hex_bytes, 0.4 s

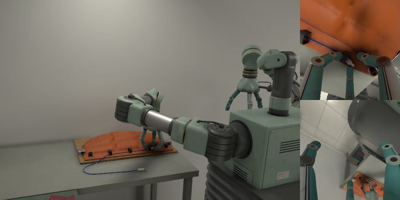R 426 350 1243, 0 100 0, -92 0 -39, 142, tips 0 -82 147, 71 41 147, -71 41 147. L 30 569 1349, 0 100 0, 17 0 98, 40, tips 0 28 147, 24 -14 147, -24 -14 146. Base. Camera 607, 1 24 97, 100 -3 0

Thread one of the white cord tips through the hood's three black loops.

80080480080080080000080080080080080080080080080082F7E87EE8A18E6800B8B800800800800800800800800800800800800
